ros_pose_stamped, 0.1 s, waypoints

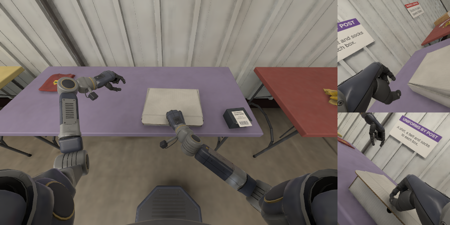R 494 2 132, 55 21 -81, 76 28 59, 0, tips 14 42 123, 17 53 126, 6 44 69, -10 41 61, -22 40 55. L 637 263 247, 42 -35 -84, -64 54 -55, 17, tips 15 -24 125, 15 -69 126, 6 -43 74, -10 -40 66, -21 -39 59. Base. Camera 108 1 686, 61 0 -79, 0 -100 0
right_pose: {position: {x: 0.4938, y: 0.0017, z: 0.1319}, orientation: {x: 0.541, y: 0.781, z: 0.257, w: 0.174}}
right_gripper: {position: 0.0000}
right_thumb: {thumb_x: 0.0140, thumb_y: 0.0421, thumb_z: 0.1229}
right_index: {index_x: 0.0174, index_y: 0.0527, index_z: 0.1259}
right_middle: {middle_x: 0.0061, middle_y: 0.0438, middle_z: 0.0686}
right_ring: {ring_x: -0.0096, ring_y: 0.0406, ring_z: 0.0611}
right_little: {little_x: -0.0215, little_y: 0.0398, little_z: 0.0553}
left_pose: {position: {x: 0.6368, y: 0.2629, z: 0.2469}, orientation: {x: -0.407, y: 0.868, z: -0.258, w: 0.119}}
left_gripper: {position: 0.0171}
left_thumb: {thumb_x: 0.0152, thumb_y: -0.0242, thumb_z: 0.1247}
left_index: {index_x: 0.0153, index_y: -0.0693, index_z: 0.1256}
left_middle: {middle_x: 0.0062, middle_y: -0.0434, middle_z: 0.0739}
left_ring: {ring_x: -0.0096, ring_y: -0.0400, ring_z: 0.0660}
left_little: {little_x: -0.0214, little_y: -0.0391, little_z: 0.0592}
base: {forward: 0.0000, left: 0.0000, turn_left: 0.000}

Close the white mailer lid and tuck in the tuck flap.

right_pose: {position: {x: 0.4934, y: 0.0020, z: 0.1286}, orientation: {x: 0.537, y: 0.786, z: 0.253, w: 0.172}}
right_thumb: {thumb_x: 0.0147, thumb_y: 0.0443, thumb_z: 0.1231}
right_index: {index_x: 0.0183, index_y: 0.0479, index_z: 0.1238}
right_middle: {middle_x: 0.0066, middle_y: 0.0438, middle_z: 0.0692}
right_ring: {ring_x: -0.0098, ring_y: 0.0400, ring_z: 0.0614}
right_little: {little_x: -0.0212, little_y: 0.0399, little_z: 0.0557}
left_pose: {position: {x: 0.6368, y: 0.2627, z: 0.2469}, orientation: {x: -0.407, y: 0.868, z: -0.258, w: 0.119}}
left_gripper: {position: 0.0168}
left_thumb: {thumb_x: 0.0152, thumb_y: -0.0237, thumb_z: 0.1245}
left_index: {index_x: 0.0150, index_y: -0.0691, index_z: 0.1260}
left_middle: {middle_x: 0.0062, middle_y: -0.0435, middle_z: 0.0741}
left_ring: {ring_x: -0.0096, ring_y: -0.0410, ring_z: 0.0658}
left_little: {little_x: -0.0214, little_y: -0.0392, little_z: 0.0590}
base: {forward: 0.0003, left: 0.0000, turn_left: 0.000}
